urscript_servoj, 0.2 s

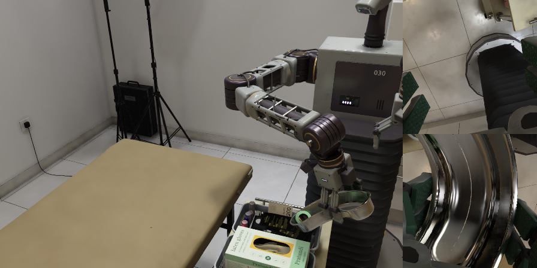R joints 91 21 -86 76 108 -87 169, 602 17 950, -18 28 -94, -88 38 28, 85. L joints 103 46 -80 115 -74 103 -108, 457 130 1063, 0 0 -100, 0 -100 0, 112. Torso joints 257. Camera 1483 61 1596, -79 -41 -46, -44 90 -4
servoj([1.5891, 0.3750, -1.4993, 1.3254, 1.8789, -1.5133, 2.9559]) # right
rq_move(61) # right
servoj([1.7969, 0.8000, -1.4000, 2.0048, -1.2850, 1.8022, -1.8905]) # left
rq_move(0) # left
set_torso([0.257])

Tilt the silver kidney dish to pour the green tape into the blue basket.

servoj([1.5794, 0.3652, -1.4939, 1.3117, 1.8754, -1.4977, 2.9464]) # right
rq_move(83) # right
